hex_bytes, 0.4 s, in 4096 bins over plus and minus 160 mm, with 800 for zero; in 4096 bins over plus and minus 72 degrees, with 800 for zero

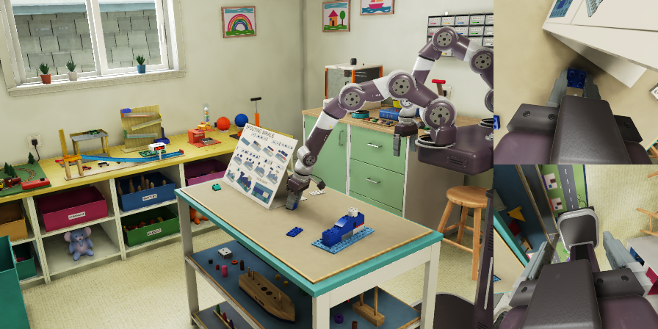R 658 566 1835, 0 100 0, 85 0 53, 94. L 148 701 1628, -25 95 19, 62 0 78, 30. Base. Camera 731, -2 31 95, 100 5 0

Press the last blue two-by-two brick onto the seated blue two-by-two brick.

8008008008008008000008077EC79D800800800FF6800800800
